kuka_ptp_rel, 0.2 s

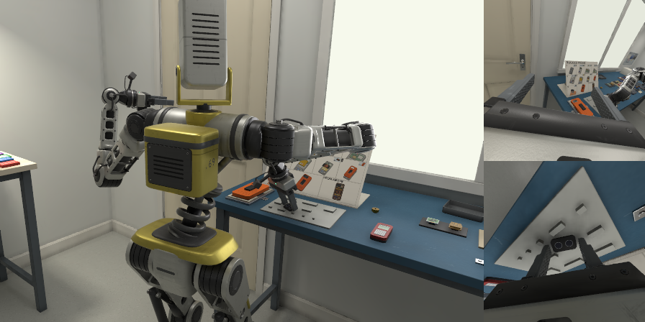R joints 90 40 -114 133 -125 90 -44, 348 -178 26, 33 -25 -91, 60 80 0, 54. L joints 6 40 63 131 -70 87 -14, 318 342 361, 77 -64 -7, -64 -77 -1, 110. Torso joints 411. Base. Camera -806 -523 500, 87 41 -26, 44 -90 4

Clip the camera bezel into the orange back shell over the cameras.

R: GRIP(13.8)
